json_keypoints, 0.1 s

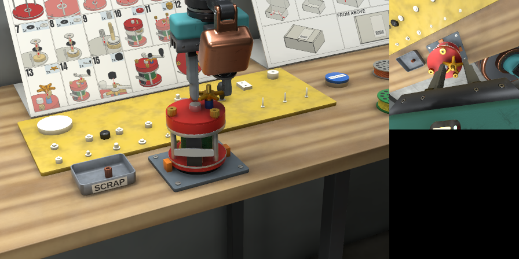R 575 276 133, 0 0 -100, -48 -88 0, 41. Base. Camera -62 898 515, 66 -60 -45, -69 -73 -3
{"arm": {"points": [575.1, 276.7, 252.8, 590.0, 303.1, 132.7, 560.5, 249.3, 132.9]}, "base": [0.0, 0.0, 0.000]}

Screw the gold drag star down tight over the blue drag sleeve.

{"arm": {"points": [575.0, 277.0, 251.4, 599.6, 288.5, 131.2, 548.4, 265.9, 131.6]}, "base": [-0.1, 0.0, 0.000]}
